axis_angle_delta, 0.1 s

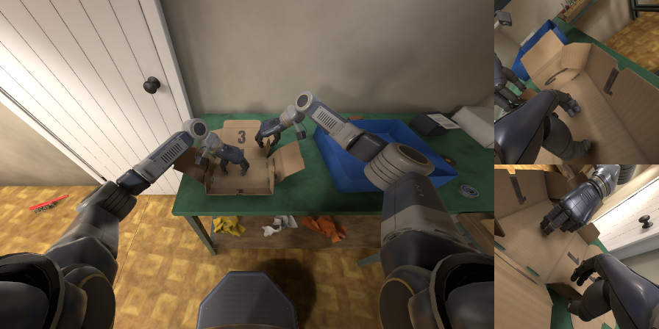R 639 -88 61, 21 0 -98, 0 100 0, 30, tips 15 24 124, 23 69 126, 6 69 126, -10 40 66, -22 39 60. L 518 52 17, 1 0 -100, -1 100 0, 51, tips 15 -14 124, 24 -80 125, 6 -79 125, -10 -40 66, -22 -39 59. Base. Head 0 50. Camera 107 0 554, 64 0 -76, 0 -100 0

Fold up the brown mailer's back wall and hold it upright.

right position: 0.2 0.0 -0.2; rotation: -0.46 -0.63 -0.62 0.1; thumb: 0.0 0.0 0.0; index: 0.0 0.0 0.0; middle: 0.0 0.0 0.0; ring: 0.0 0.0 0.0; little: 0.0 0.0 0.0
left position: 0.0 0.2 -1.8; rotation: -0.83 0.51 -0.23 1.0; gripper: 4.9; thumb: -0.3 -0.3 0.0; index: 0.0 0.1 0.0; middle: 0.0 -0.1 0.1; ring: 0.0 0.0 0.0; little: 0.0 0.0 0.0
base: 0.0 0.0 0.0
